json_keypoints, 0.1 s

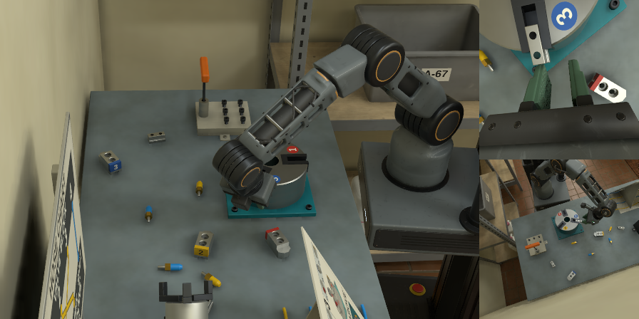R 439 240 80, -20 -50 -84, -93 38 0, 26. Base. Camera 469 1470 1162, 0 -78 -63, -100 -4 5
{"arm": {"points": [463.1, 300.7, 180.8, 460.2, 231.6, 80.1, 417.1, 249.2, 80.0]}, "base": [0.0, 0.0, 0.000]}

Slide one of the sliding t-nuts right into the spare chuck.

{"arm": {"points": [458.2, 288.6, 180.4, 455.2, 219.5, 79.7, 412.2, 237.1, 79.6]}, "base": [0.1, 0.0, 0.000]}
